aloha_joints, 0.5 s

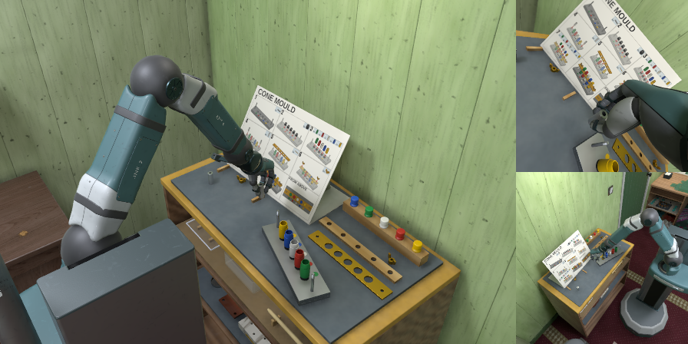R joints 75 33 114 -4 0, 221 -528 1001, 0 0 -100, 26 -97 0, 8, tips 16 33 124, 24 58 125, 6 56 124. Torso joints 740. Base. Camera -685 149 1918, 64 -47 -60, -60 -80 -1
[1.302, 0.578, 1.996, -0.078, 0.007, 0.09, 0.016, 0.033, 0.124, 0.024, 0.058, 0.125, 0.006, 0.056, 0.124, 0.740, 0.000, 0.000, 0.000]

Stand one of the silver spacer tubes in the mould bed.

[1.422, 0.587, 2.016, -0.107, -0.001, 0.00, 0.016, 0.046, 0.119, 0.022, 0.049, 0.122, 0.005, 0.049, 0.122, 0.741, 0.000, 0.000, 0.000]
